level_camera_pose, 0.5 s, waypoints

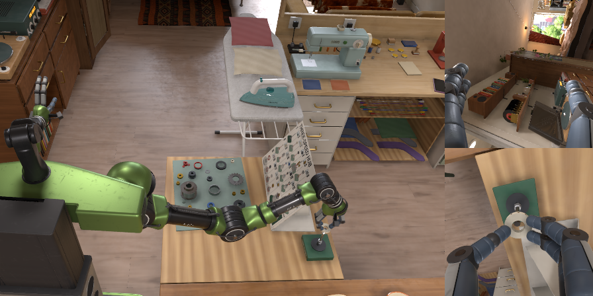R 489 1280 863, -1 100 -2, -100 -1 4, 20, tips 0 -19 144, 12 18 146, -12 17 146. L -628 1028 1281, 3 -32 95, 1 95 32, 126, tips 0 75 145, 12 -74 147, -12 -74 147. Base. Camera 2203, 5 71 70, 100 -7 0
R622820466499600498400499504020t500500500i500500500m500500500 L343757570503468595501595532126t500500500i500500500m500500500 B500500500

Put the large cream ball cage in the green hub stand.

R622832466499600498400499504005t500503500i500497499m500498500 L343757570502468595501595532126
